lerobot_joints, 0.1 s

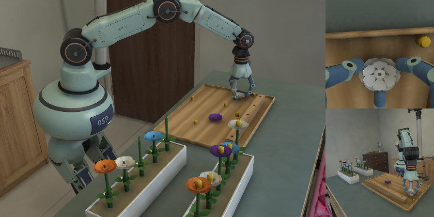R joints -36 56 58 -5 59 73, 515 390 27, 0 0 -100, 83 -56 0, 50, tips 0 -33 147, 28 16 147, -29 17 147. Torso joints 274. Base. Camera 918 -985 699, -44 77 -46, 87 48 -3
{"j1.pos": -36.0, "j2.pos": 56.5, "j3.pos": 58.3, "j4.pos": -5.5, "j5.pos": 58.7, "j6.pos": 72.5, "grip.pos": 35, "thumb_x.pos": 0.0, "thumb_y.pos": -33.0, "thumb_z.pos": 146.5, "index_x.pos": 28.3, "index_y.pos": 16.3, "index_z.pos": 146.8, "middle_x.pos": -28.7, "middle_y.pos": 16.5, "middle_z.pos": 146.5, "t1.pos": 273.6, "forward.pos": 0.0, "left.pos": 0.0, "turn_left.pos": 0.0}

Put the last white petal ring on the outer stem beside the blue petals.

{"j1.pos": -35.1, "j2.pos": 52.4, "j3.pos": 62.0, "j4.pos": -5.3, "j5.pos": 59.0, "j6.pos": 70.8, "grip.pos": 25, "thumb_x.pos": 0.0, "thumb_y.pos": -30.7, "thumb_z.pos": 146.0, "index_x.pos": 26.0, "index_y.pos": 15.1, "index_z.pos": 146.3, "middle_x.pos": -25.8, "middle_y.pos": 14.9, "middle_z.pos": 145.9, "t1.pos": 273.6, "forward.pos": 0.0, "left.pos": -0.2, "turn_left.pos": 0.0}
